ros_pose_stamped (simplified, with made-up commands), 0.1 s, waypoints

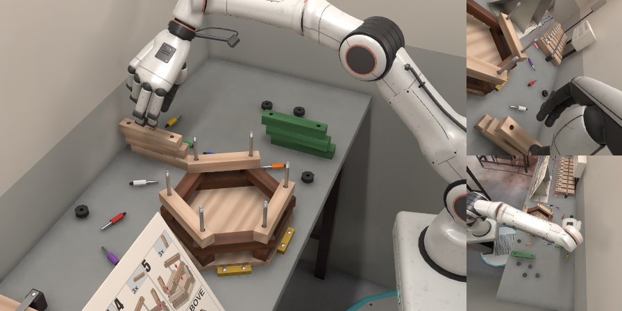R 766 -190 145, 27 -8 -96, 31 95 1, 45, tips 22 33 176, 34 99 178, 9 100 178, -14 57 94, -30 55 85. Base. Camera 424 879 969, 11 -75 -65, -99 -15 0
pose: {position: {x: 0.7663, y: -0.1897, z: 0.1455}, orientation: {x: 0.154, y: 0.978, z: -0.019, w: 0.140}}
gripper: {position: 0.0454}
thumb: {thumb_x: 0.0217, thumb_y: 0.0328, thumb_z: 0.1764}
index: {index_x: 0.0335, index_y: 0.0995, index_z: 0.1782}
middle: {middle_x: 0.0093, middle_y: 0.0997, middle_z: 0.1784}
ring: {ring_x: -0.0138, ring_y: 0.0572, ring_z: 0.0937}
little: {little_x: -0.0304, little_y: 0.0555, little_z: 0.0846}
base: {forward: 0.0000, left: 0.0000, turn_left: 0.000}

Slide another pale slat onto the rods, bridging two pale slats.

pose: {position: {x: 0.7666, y: -0.1916, z: 0.1195}, orientation: {x: 0.152, y: 0.978, z: -0.020, w: 0.140}}
gripper: {position: 0.0455}
thumb: {thumb_x: 0.0219, thumb_y: 0.0331, thumb_z: 0.1764}
ring: {ring_x: -0.0138, ring_y: 0.0573, ring_z: 0.0934}
little: {little_x: -0.0300, little_y: 0.0557, little_z: 0.0830}
base: {forward: -0.0001, left: 0.0003, turn_left: 0.000}
